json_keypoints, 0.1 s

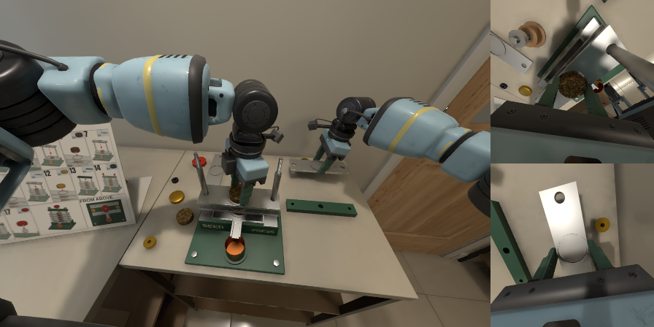R 654 -219 54, 0 17 -99, 100 -1 0, 57. L 448 43 135, -7 12 -99, -87 -49 0, 46. Base. Head 5 42. Camera 200 7 451, 74 7 -67, 9 -100 0
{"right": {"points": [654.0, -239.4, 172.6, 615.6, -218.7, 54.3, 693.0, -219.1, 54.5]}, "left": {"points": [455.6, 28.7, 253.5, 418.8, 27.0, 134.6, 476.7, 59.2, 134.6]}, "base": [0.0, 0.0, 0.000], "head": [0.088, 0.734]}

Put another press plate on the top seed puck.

{"right": {"points": [653.8, -239.2, 175.1, 622.5, -218.4, 56.9, 685.9, -218.8, 57.0]}, "left": {"points": [455.5, 28.8, 252.9, 420.0, 27.8, 133.9, 475.4, 58.6, 134.0]}, "base": [-0.2, 0.0, 0.000]}
